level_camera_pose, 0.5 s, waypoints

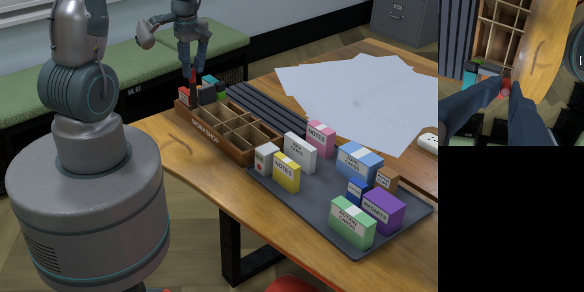R -107 621 1241, -1 100 0, -83 -1 -56, 18. Base. Camera 1556, -2 58 82, 100 3 0
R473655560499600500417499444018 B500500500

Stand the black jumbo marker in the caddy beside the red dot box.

R474659560499600500417499444016
